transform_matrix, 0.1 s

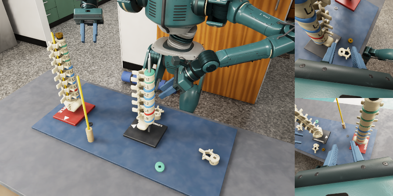R 418 -203 307, 63 35 -69, 50 -87 1, 35. L 415 122 155, 23 -68 -70, -94 -33 0, 41. Base. Camera 1103 405 701, -70 -36 -61, -45 89 0
right matrix: 0.599 0.495 0.630 0.418 0.348 -0.869 0.353 -0.203 0.722 0.008 -0.692 0.307; gripper: 0.035
left matrix: 0.230 -0.944 0.235 0.415 -0.656 -0.329 -0.679 0.122 0.719 0.003 -0.696 0.155; gripper: 0.041
base: 0.000 0.000 0.000

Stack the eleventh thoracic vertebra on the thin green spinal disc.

right matrix: 0.598 0.495 0.630 0.419 0.348 -0.869 0.353 -0.203 0.722 0.008 -0.692 0.307
left matrix: 0.231 -0.944 0.235 0.413 -0.657 -0.330 -0.678 0.104 0.717 0.002 -0.697 0.107
